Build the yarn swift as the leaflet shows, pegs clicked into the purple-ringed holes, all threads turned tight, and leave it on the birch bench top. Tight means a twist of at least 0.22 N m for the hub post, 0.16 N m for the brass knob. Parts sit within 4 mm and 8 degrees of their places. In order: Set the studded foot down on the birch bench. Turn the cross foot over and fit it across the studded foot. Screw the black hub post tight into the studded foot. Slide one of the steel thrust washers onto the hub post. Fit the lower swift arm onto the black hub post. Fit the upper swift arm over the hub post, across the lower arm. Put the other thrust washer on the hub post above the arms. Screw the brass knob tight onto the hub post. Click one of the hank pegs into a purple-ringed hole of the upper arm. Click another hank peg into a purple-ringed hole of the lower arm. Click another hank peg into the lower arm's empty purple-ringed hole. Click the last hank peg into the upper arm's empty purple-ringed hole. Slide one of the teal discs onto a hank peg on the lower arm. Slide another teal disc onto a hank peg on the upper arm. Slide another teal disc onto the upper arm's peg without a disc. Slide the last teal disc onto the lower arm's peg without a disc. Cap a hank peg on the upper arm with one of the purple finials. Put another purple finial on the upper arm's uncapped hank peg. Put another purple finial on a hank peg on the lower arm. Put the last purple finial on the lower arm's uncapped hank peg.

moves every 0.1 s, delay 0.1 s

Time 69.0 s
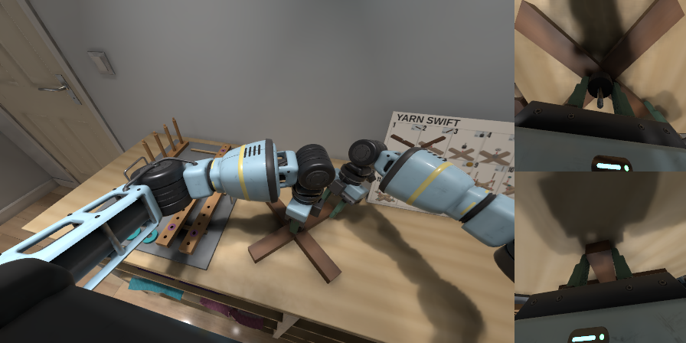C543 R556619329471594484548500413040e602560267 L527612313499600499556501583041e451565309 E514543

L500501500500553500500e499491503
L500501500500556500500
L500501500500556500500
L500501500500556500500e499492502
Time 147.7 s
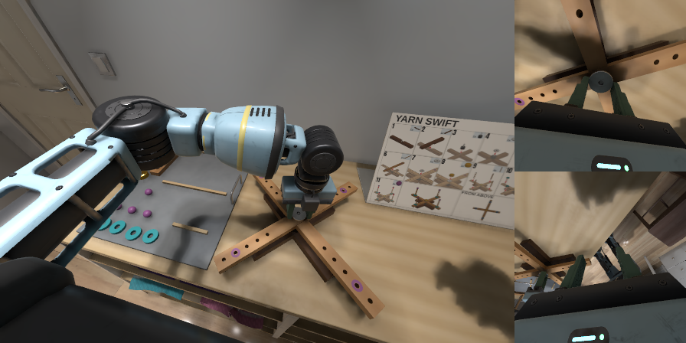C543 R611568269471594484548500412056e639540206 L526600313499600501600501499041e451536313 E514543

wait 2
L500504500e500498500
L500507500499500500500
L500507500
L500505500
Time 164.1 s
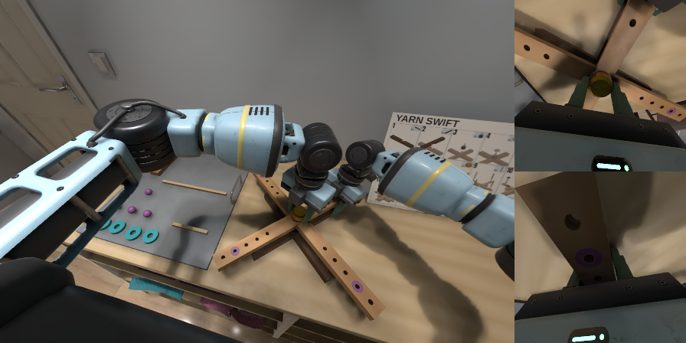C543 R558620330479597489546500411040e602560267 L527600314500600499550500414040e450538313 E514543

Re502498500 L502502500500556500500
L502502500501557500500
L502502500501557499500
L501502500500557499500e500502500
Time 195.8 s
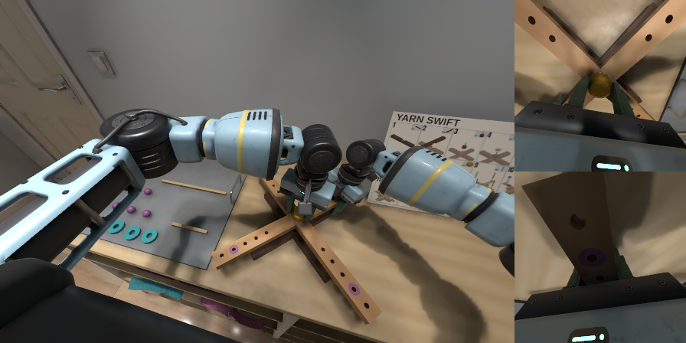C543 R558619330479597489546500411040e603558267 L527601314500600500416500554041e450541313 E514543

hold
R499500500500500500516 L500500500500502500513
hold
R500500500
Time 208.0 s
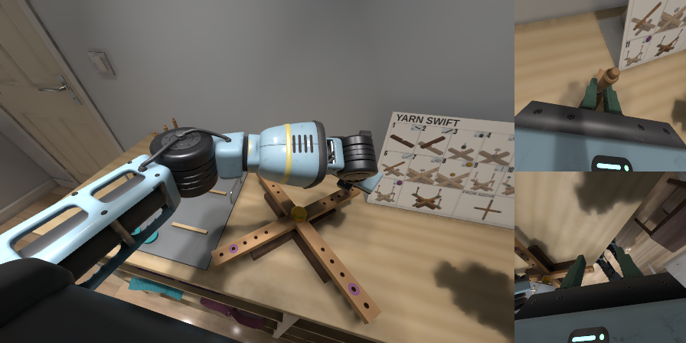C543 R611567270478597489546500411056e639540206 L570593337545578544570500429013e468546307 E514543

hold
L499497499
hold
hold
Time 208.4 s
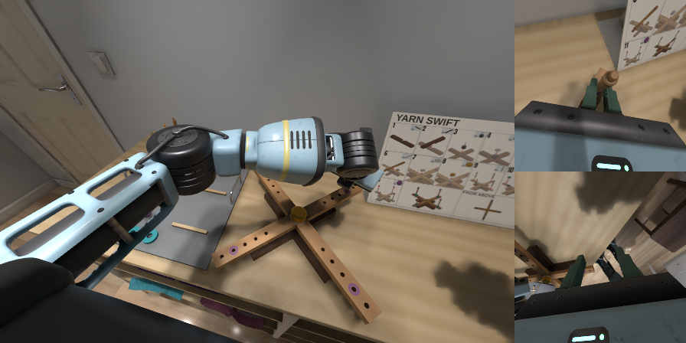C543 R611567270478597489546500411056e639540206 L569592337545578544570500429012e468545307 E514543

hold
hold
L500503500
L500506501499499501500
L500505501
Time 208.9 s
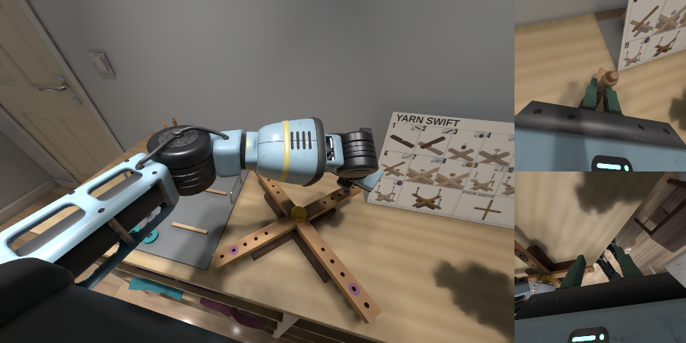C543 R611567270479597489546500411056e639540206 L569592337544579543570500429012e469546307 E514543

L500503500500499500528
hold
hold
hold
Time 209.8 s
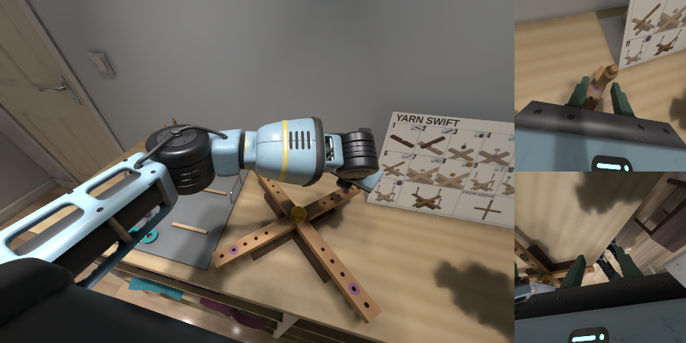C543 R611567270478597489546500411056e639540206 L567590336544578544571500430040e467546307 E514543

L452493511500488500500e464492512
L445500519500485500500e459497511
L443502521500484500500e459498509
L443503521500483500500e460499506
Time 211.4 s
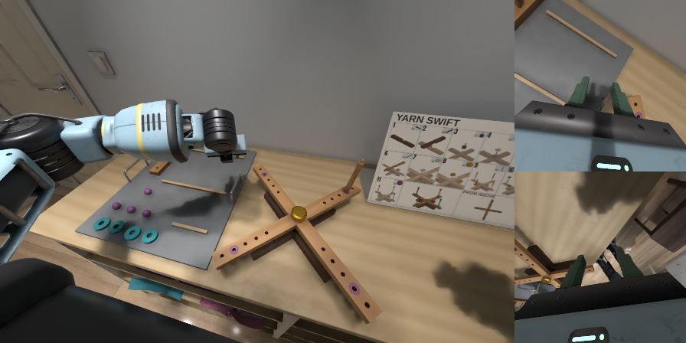C543 R611566269478597489546500411056e639540206 L469590368491579561599499516040e402541308 E514543

L443502518500484500500e478501490
L443502519500484501500e480501490
L443503518500484501500e482502490
L444502518500484500500e486501492
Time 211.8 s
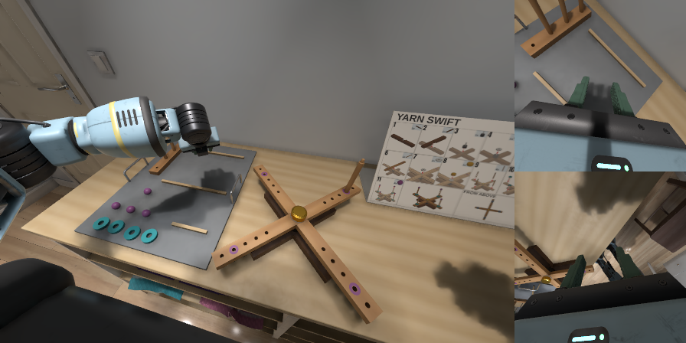C543 R611566269478597489546500411056e639540206 L445591377476579557592500539040e393542304 E514543

L443503518500483500500e487501492
L443502518500484500500e490501494
L445502518500484500500e492501494
L451502515500486500500e495503497
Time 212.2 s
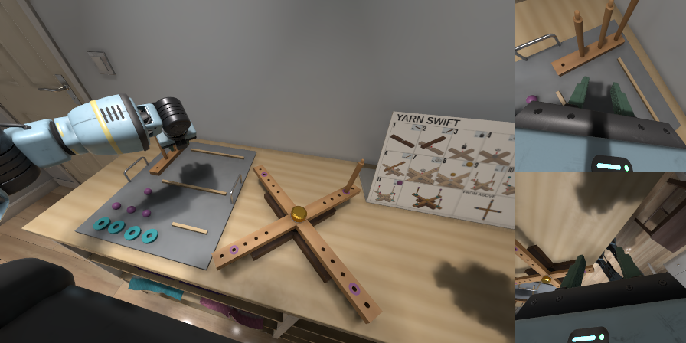C543 R611567270478597489546500411056e639540206 L420592385463579549580500560040e389543301 E514543

L460501513500489500500e498501499
L473501508500492500500
L485499505501495500500
L494501502
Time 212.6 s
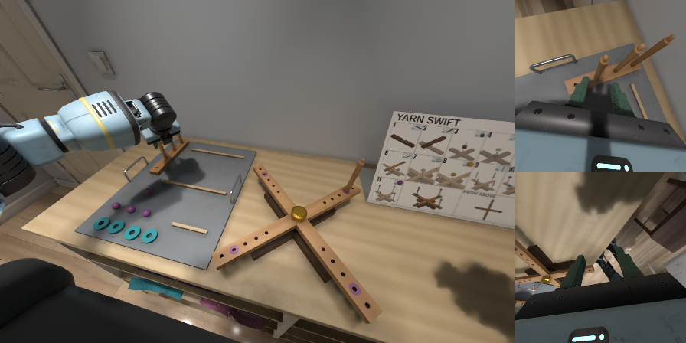C543 R611566269479597489546500411056e639540206 L408592388457579544572500570040e388543301 E514543

hold
hold
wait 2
L495508504499500500500
L491516508499500501500
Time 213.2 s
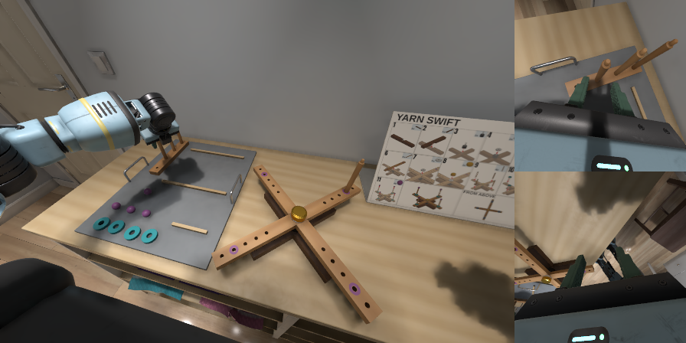C543 R611566269478597489546500411056e639540206 L407592389457579544571500570040e388543301 E514543

L490519509499500501500
L491517509
L491515508
L493513507
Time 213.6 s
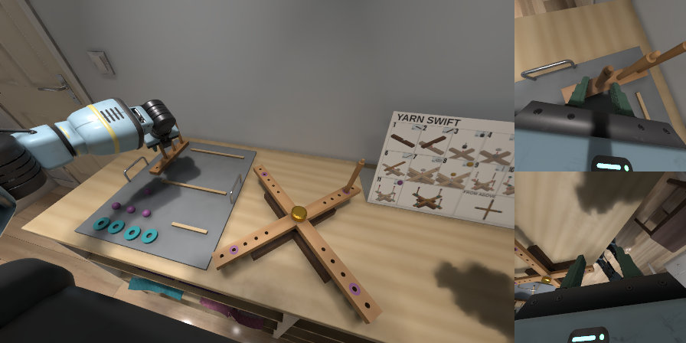C543 R611566269479597489546500411056e639540206 L402600393456579543571501570040e391547302 E514543

L496508504
L499503501
hold
L500499500500500500460
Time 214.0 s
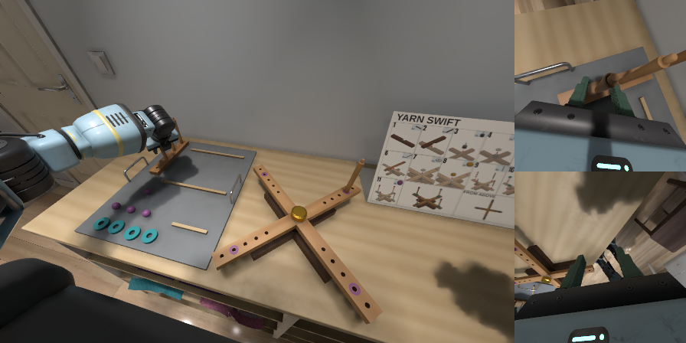C543 R611566269479597489546500411056e639540206 L401603394456579543571501570040e391548302 E514543

hold
hold
hold
hold
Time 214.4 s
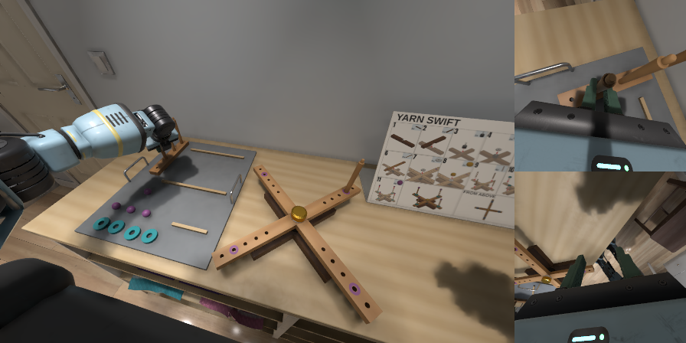C543 R611566269478597489546500411056e639540206 L401603394456579543571501570013e391548302 E514543

hold
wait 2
L500488500
L502477499500501500500
L512474491500504500500e491486494
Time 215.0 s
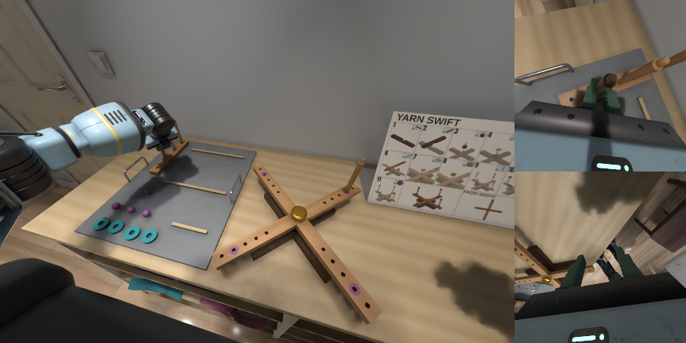C543 R611566269479597489546500411056e639540206 L401600394456579543571501570013e391547302 E514543

L523481482500508500500
L534487473500512500500
L543491467500515500500
L546492464500516500500e488495491
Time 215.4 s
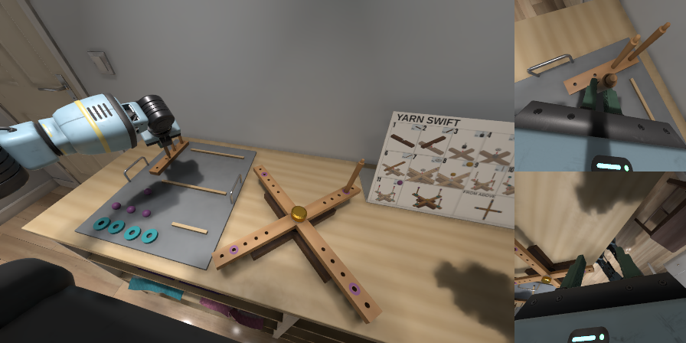C543 R611566269478597489546500411056e639540206 L415592383464579550582501557013e384543298 E514543

L547492464499516500500e491494493
L547492464499517500500e495496496
L547493464500517500500e498497498
L547493464500516500500e501497501
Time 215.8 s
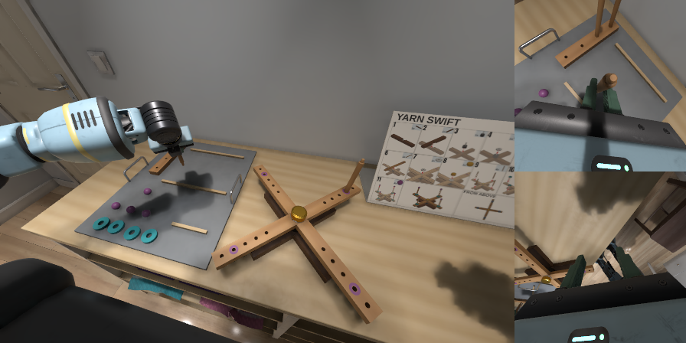C543 R611566269478597489546500411056e639540206 L432588370476579557593501538013e382541296 E514543

L548493464499516500500e504497504
L548493463499517500500e508495506
L548492463500517499500
L547493463500517500500
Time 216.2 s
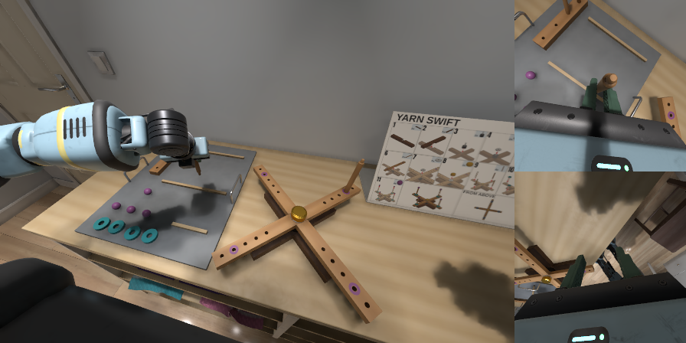C543 R611567270478597489546500411056e639540206 L453586354491579561599501514013e384540297 E514543

L547495463499516500500
L547495463500516500500e521494514
L547496463500517500500e526494515
Re501498500 L547497462500517500500e529494515
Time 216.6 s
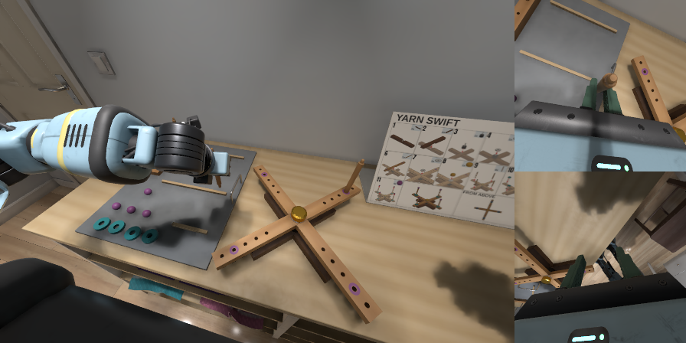C543 R611566269479597489546500411056e639539206 L475582335508579561599501486013e394537304 E514543

L547498462499517500500
L547499462499516499500
L548502461499516500500
L547501462500517500500e541499513
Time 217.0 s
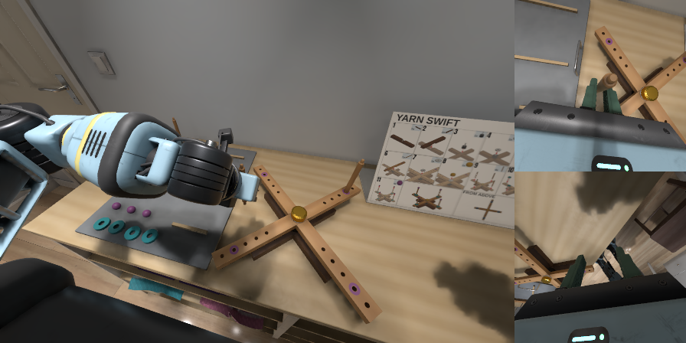C543 R611567270479597489546500411056e639539206 L493582321521579558594500465013e405537309 E514543

L548501461500517500500e544496511
L547502461500517499500e547497507
L547502461500516499500
L546502461500517500500
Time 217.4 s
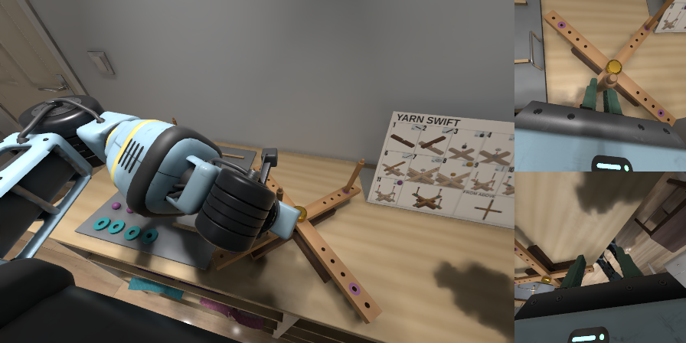C543 R611566269479597489546500411056e639539206 L513583304535579551582500443013e425536314 E514543

L547501461500517500500e548499499
L546501461500516499500
L546501461500516499500
L544502462499516500500
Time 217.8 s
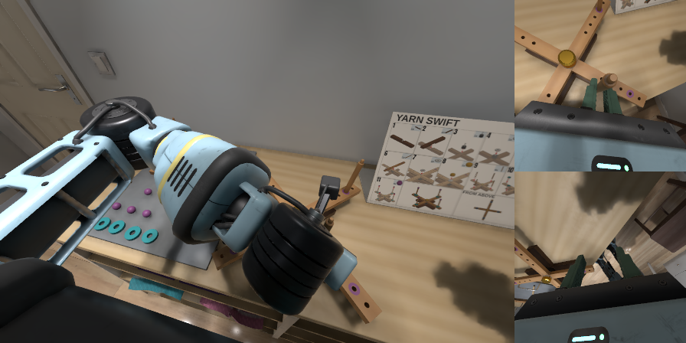C543 R611567270479597489546500411056e639539206 L536584285547579540564500423013e451537312 E514543

L540501466500515500500e538500490
L529501475500511500500e528498491
L517500484500507499500
L507500493
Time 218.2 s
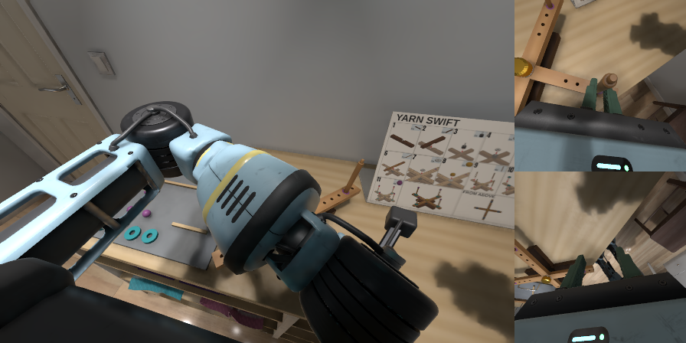C543 R611567270478597489546500411056e639539206 L548584274553579531551501414013e462537309 E514543

hold
L500500500
hold
hold
L500504500500500501500
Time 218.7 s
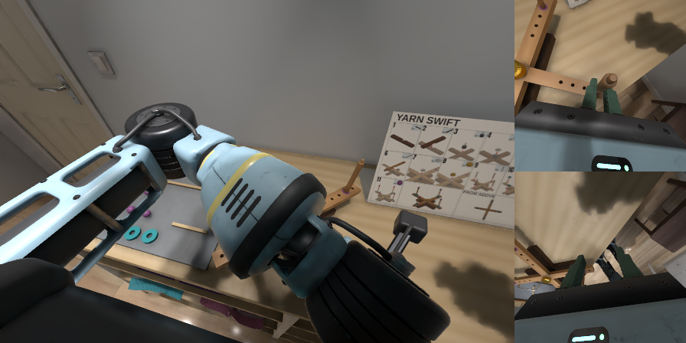C543 R611566270478597489546500411056e639539206 L549584272554579531549500413013e464537309 E514543

L500508501
L500508501
L499506500
L500505501
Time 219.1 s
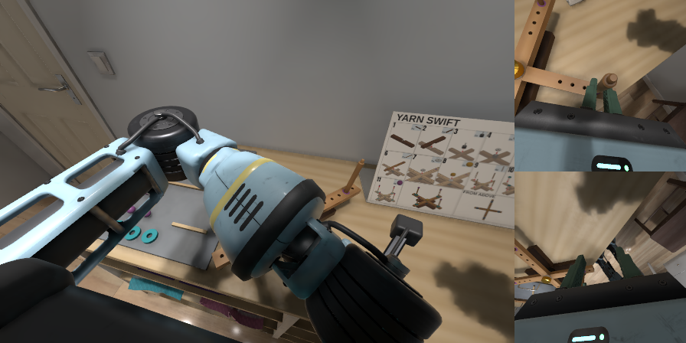C543 R611566270478597489546500411056e639539206 L549587273553579530549500413013e464539309 E514543

L502504502
L502505501
L500507499
hold
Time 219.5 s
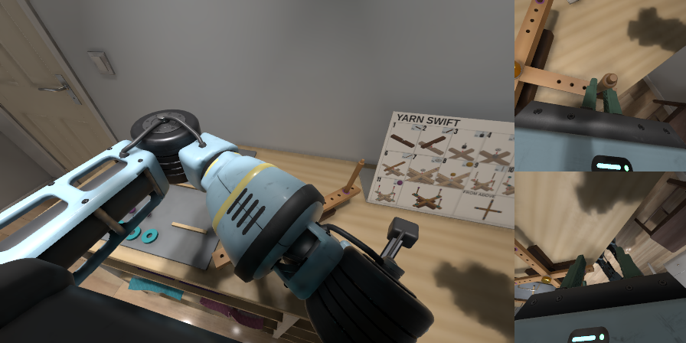C543 R611566270478597489546500411056e639539206 L550589273553579531549500413013e464540309 E514543

hold
hold
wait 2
L500506500
L501511499
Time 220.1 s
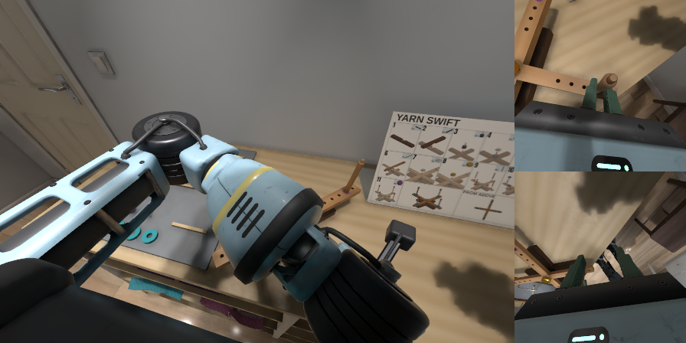C543 R611566270478597489546500411056e639539206 L550590273553579531549500413013e465541309 E514543

L501512499
L501510499
L500512499499500501500
L500514499
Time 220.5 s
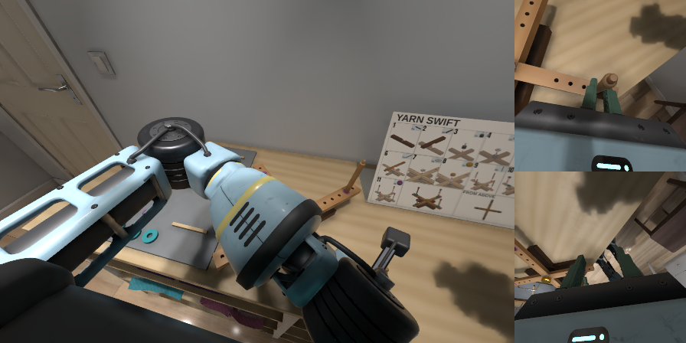C543 R611566270479597489546500411056e639539206 L550593273553578532550501413013e466543308 E514543

L500514499
L500512499e499503501
L500504499e499498501
L500497500e498496501
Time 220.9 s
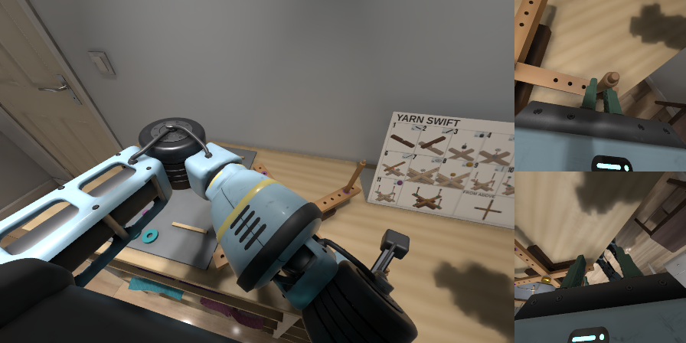C543 R611567270479597489546500411056e639539206 L550594273554578532550501413013e466543308 E514543

L499492501e497494501
L498489502
L498491502
hold
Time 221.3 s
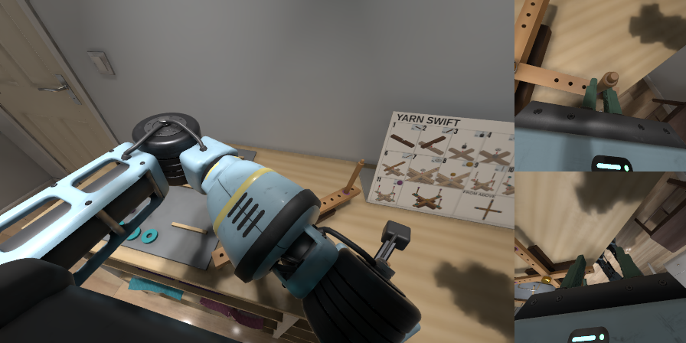C543 R611566269478597489546500411056e639539205 L549591273553580529549499413013e464541309 E514543

hold
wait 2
L501502500502499501500
L503506500
L502505500502499501500
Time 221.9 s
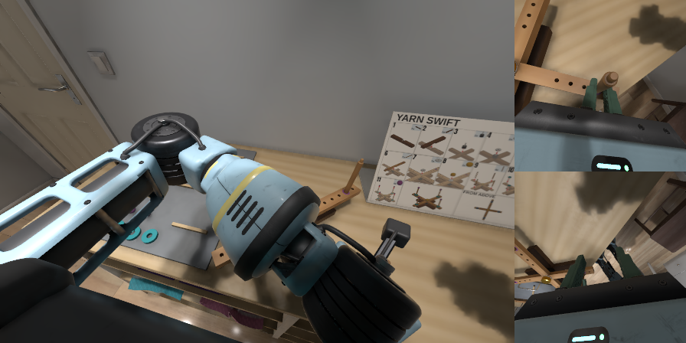C543 R611566270479597489546500411056e639539205 L550592273553579530550499413013e465542308 E514543

L500502501501499500527
hold
hold
hold
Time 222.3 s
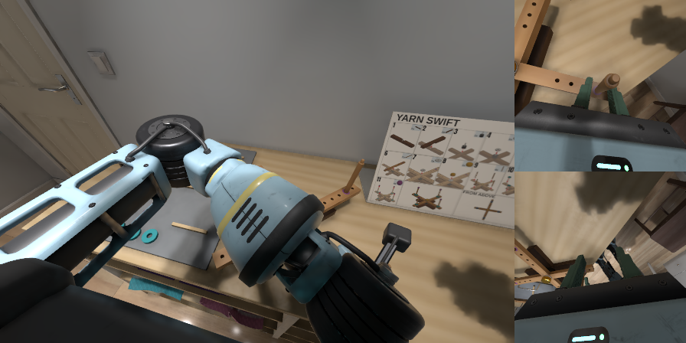C543 R611567270479597489546500411056e639539206 L550592273553579532551500414040e465542308 E514543

hold
hold
L491489495
L480479493
L464482500500495501500e479486507
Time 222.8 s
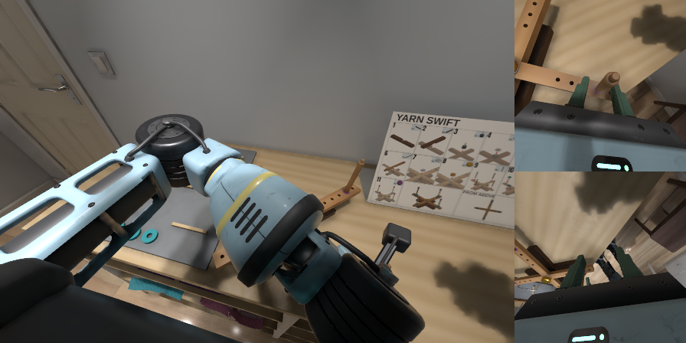C543 R611567270478597489546500411056e639539205 L548589272553579531551500414040e463539309 E514543

L451491511500489501500e469489509
L446497522500487501500
L446500530500487501500
L448501537500485501500
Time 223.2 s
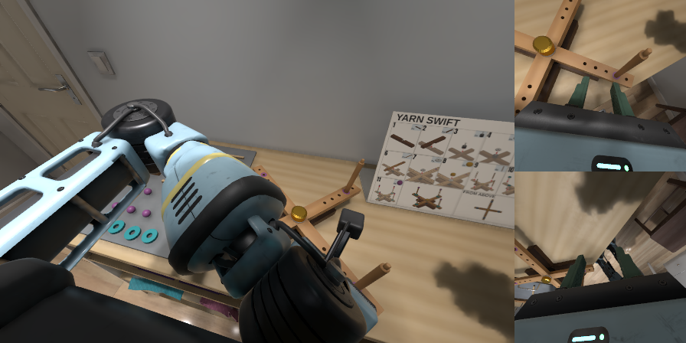C543 R611566269478597489546500411056e639539206 L530585277548579538561501421040e452537312 E514543

L451500540500484501500e443498503
L453500542500484501500e443497498
L455500543500485501500e442499494
L455501544500485501500e443501490
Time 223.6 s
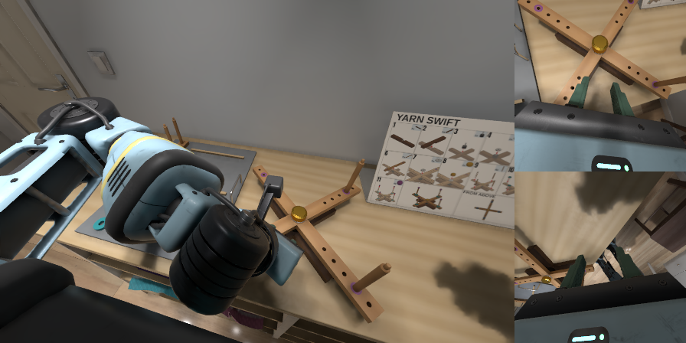C543 R611566270478597489546500411056e639539205 L506585296536580548579501439040e421537313 E514543

L455500544500485501500e446501486
L455500544500486501500e449501482
L455500543500486500500
L454500543500486500500
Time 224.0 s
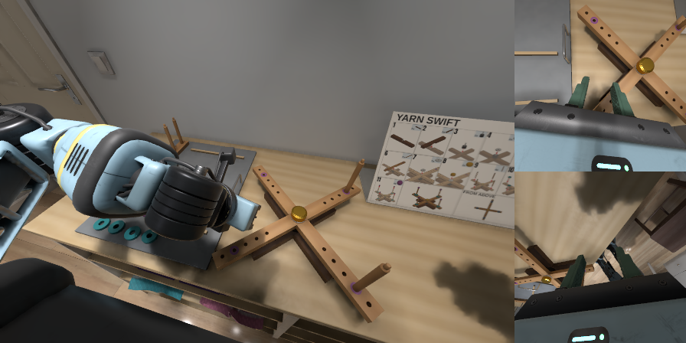C543 R611567270478597489546500411056e639539206 L487586315524580554590502457040e398538306 E514543

L455500543501486500500
L455499543501485501500e468500480
L455500543500485500500e474501481
L455499543500486500500e477501482
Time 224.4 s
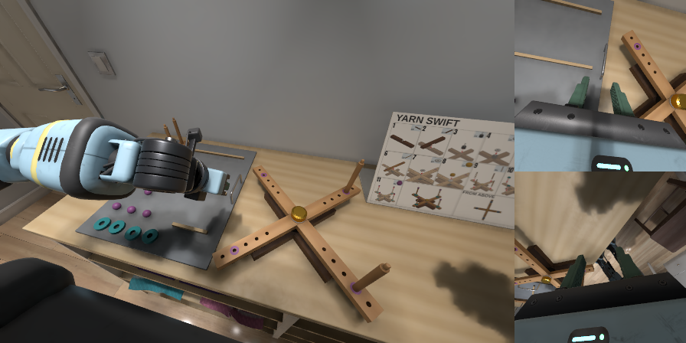C543 R611567269478597489546500411056e639539206 L468585334512580558597502477040e383539297 E514543

L455500542500486500500e483501485
L455500542501485500500e487501488
L456500542501486500500e490503491
L455500542501486500500e494503494
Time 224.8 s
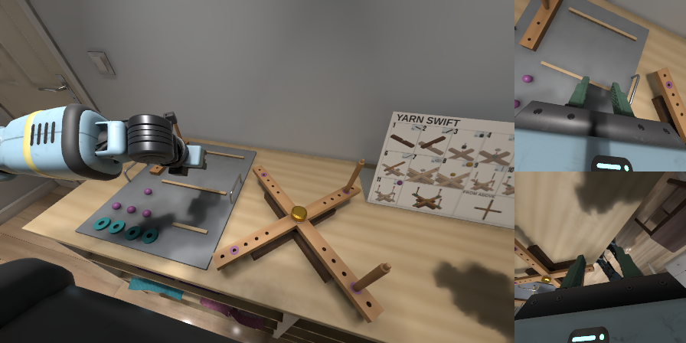C543 R611566270478597489546500411056e639539206 L451586350501580560600502496040e377540292 E514543

L455499542501486500500e496501496
L456500543501485500500e500499500
L457502543501485500500
L461504546501485500500
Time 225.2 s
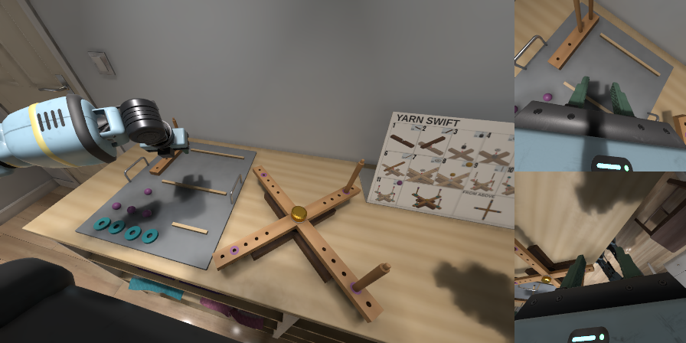C543 R611567270479597489546500411056e639539206 L429586371486580559598502520040e376540291 E514543

L465506547501486499500
L469510549501486499500
L474513548501486500500
L483512540501489500500e531503523
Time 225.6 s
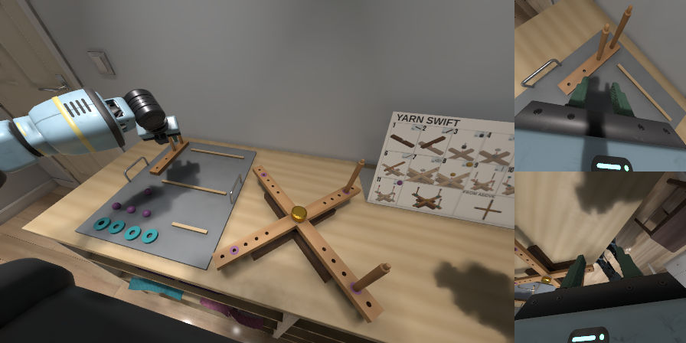C543 R611567270479597489546500411056e639539206 L415589389476580556592501538040e382542297 E514543

L490509530501492500500
L496504516
hold
hold
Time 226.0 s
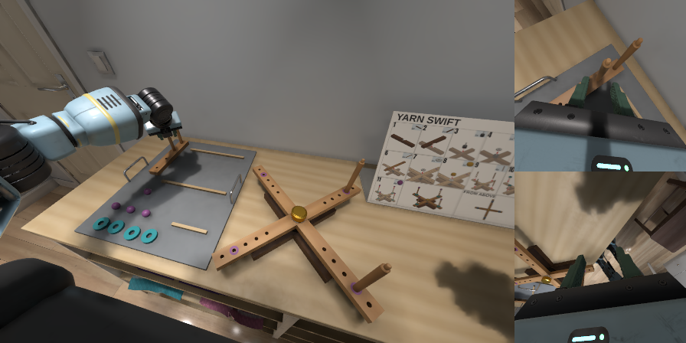C543 R611566269479597489546500411056e639539205 L409592402469579553587501549040e393543303 E514543

hold
hold
hold
L497509506
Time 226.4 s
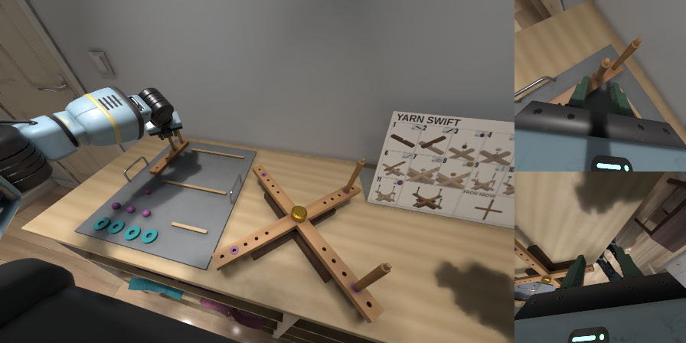C543 R611566269478597489546500411056e639539206 L410592402470579553587500549040e393543303 E514543

L493517512500499500500
L492520513
L493517512
L494516510
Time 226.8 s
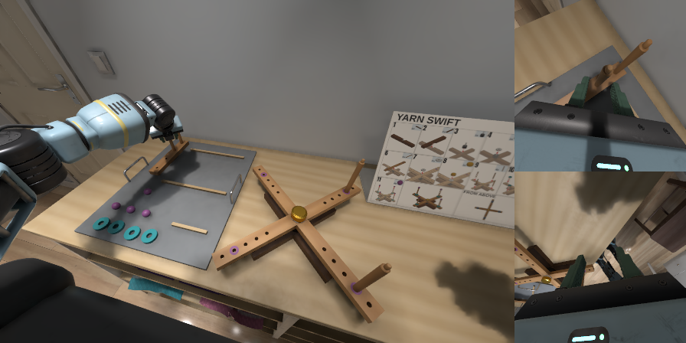C543 R611566269479597489546500411056e639539205 L407599406469579553587501550040e396546305 E514543

L495514509
L497509506
hold
hold
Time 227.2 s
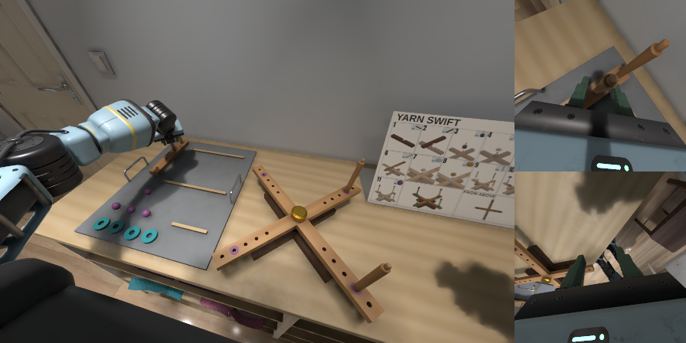C543 R611566269479597489546500411056e639539205 L405604409469579553587501550040e401549307 E514543

L500500499501500501460
hold
L500500500500500500500
hold
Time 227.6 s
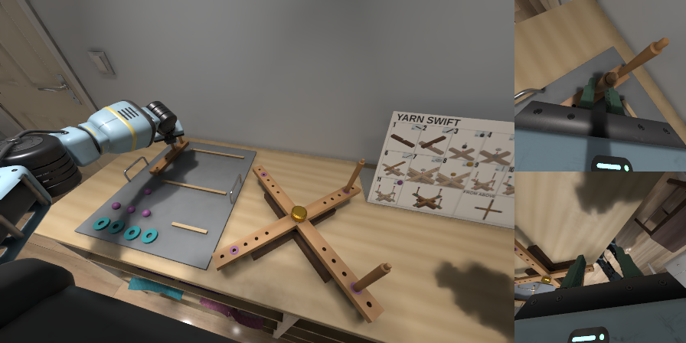C543 R611566269478597489546500411056e639539206 L405604409469578553587501550013e400549307 E514543

hold
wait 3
L500488500
L502477499500501500500
L511475494500504500500
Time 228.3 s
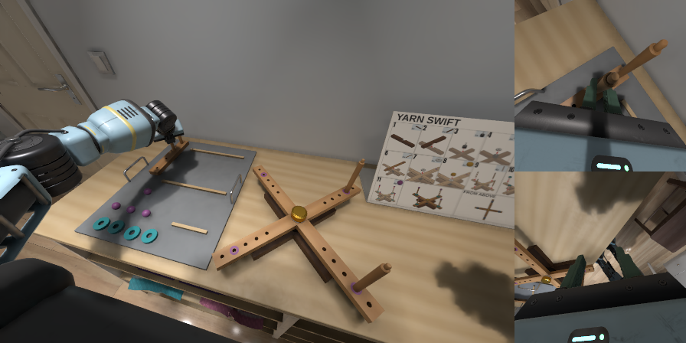C543 R611566269478597489546500411056e639539205 L405600409469578553587501550013e400547307 E514543

L524482488500507500500e488487495
L537486482500510500500
L547491478500514500500
L551493475499516500500
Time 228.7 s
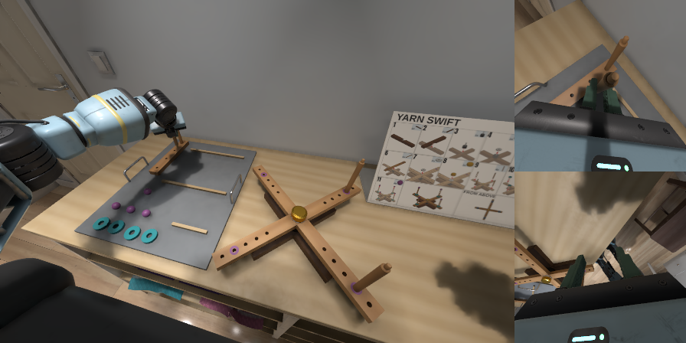C543 R611566269478597489546500411056e639539205 L418593403476578557592501539013e394543304 E514543

L551493475499516500500e494495496
L552493475500515500500e499494499
L552493475500515500500e502496501
L553494474500516499500e503497502
